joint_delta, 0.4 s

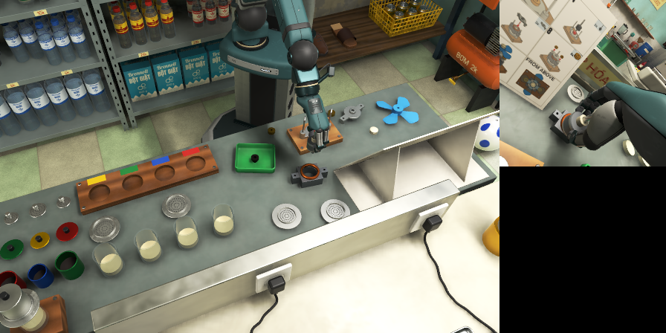R joints -40 21 95 26 0, 512 404 923, 0 0 -100, 76 65 0, 33, tips 15 22 124, 24 70 125, 7 71 125. Torso joints 471. Base. Camera 1287 560 1784, -56 -26 -79, -42 91 0

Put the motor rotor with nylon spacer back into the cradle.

R458384649471499485t502519496i499491498m499491497
